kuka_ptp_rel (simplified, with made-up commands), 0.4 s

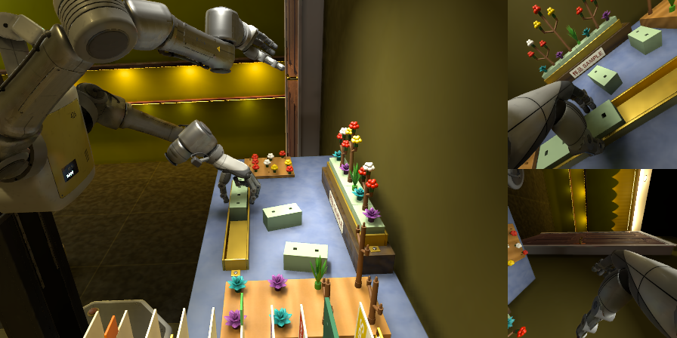R joints 126 42 -109 96 34 -5 40, 693 153 428, 77 27 -58, -17 96 21, 104, tips 9 -10 133, 25 112 135, 6 113 135, -11 113 131. L joints 51 32 -59 126 26 -105 81, 571 49 39, 0 0 -100, -100 0 0, 62, tips 12 -12 134, 25 -90 136, 7 -90 135, -11 -44 71. Torso joints 629. Base. Camera 640 -918 586, -2 91 -42, 100 0 -5

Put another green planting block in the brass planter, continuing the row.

R: PTP_REL {A1 5.20, A2 0.02, A3 -6.60, A4 4.71, A5 29.74, A6 -18.65, A7 18.79}
L: GRIP(61.9)
